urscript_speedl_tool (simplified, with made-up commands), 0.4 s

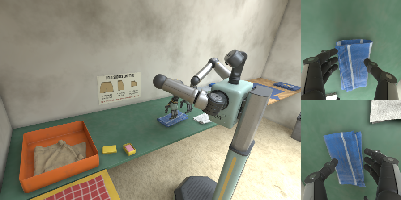R 381 714 1397, -14 97 18, 58 23 -78, 66, tips 0 -43 145, 23 41 147, 0 41 146, -23 41 147. L 220 716 1273, -14 97 18, -57 -23 79, 66, tips 0 43 145, 23 -41 147, 0 -41 147, -23 -41 147. Base. Camera 830, 3 42 91, 100 -7 0

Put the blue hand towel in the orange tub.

right: speedl(in_tool([0.045, 0.013, 0.039, 0.03, -0.03, -0.11]), a=5)
right: rq_move(116)
right: set_thumb([0.000, -0.003, 0.000])
right: set_index([0.000, 0.003, 0.000])
right: set_middle([0.000, 0.002, 0.000])
right: set_ring([0.000, 0.000, 0.000])
left: speedl(in_tool([-0.041, -0.038, 0.034, -0.03, 0.02, -0.13]), a=5)
left: rq_move(115)
left: set_thumb([0.000, 0.000, 0.000])
left: set_index([0.000, 0.000, 0.000])
left: set_middle([0.000, 0.000, 0.000])
left: set_ring([0.000, -0.002, 0.000])
set_base([0.000, 0.000, 0.000])
